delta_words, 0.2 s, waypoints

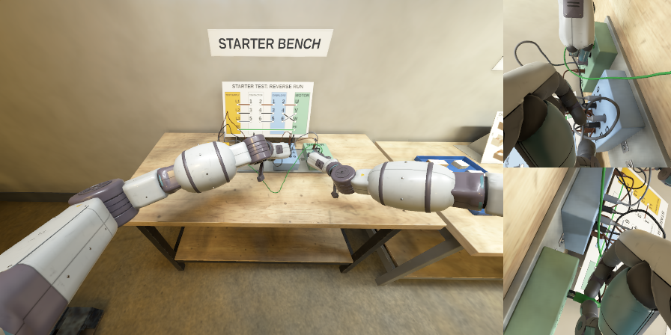R 347 528 660, 48 26 84, -86 -4 51, 0, tips 25 44 133, 28 69 135, 8 56 78. L 100 493 617, -14 68 72, -97 6 -25, 12, tips 24 -35 133, 26 -80 135, 9 -54 92. Base. Head 0 43. Camera 622, 0 68 73, 100 0 0

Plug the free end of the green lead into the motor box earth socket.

R down 7 near 1 tipaway 1 cw 1 tipleft 2t505522488i505479485m500499501 L right 0 open 1t500500500i500499500m500500499 B500500500 E501500
